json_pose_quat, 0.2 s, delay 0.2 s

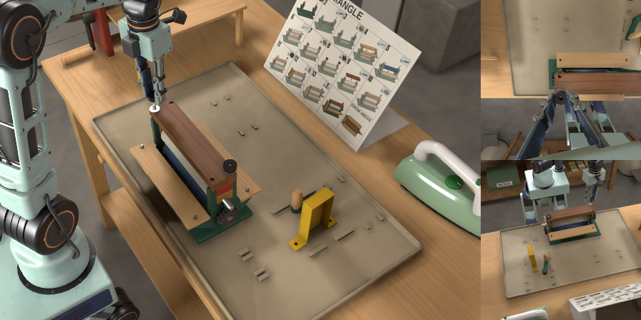R 373 209 253, 0 0 -100, 26 -97 0, 27. Base. Camera -9 -695 1112, 37 55 -75, 83 -56 0
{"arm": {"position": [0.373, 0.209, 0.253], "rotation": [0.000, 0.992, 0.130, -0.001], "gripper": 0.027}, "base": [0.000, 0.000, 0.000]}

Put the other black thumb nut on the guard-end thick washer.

{"arm": {"position": [0.372, 0.212, 0.247], "gripper": 0.000}}
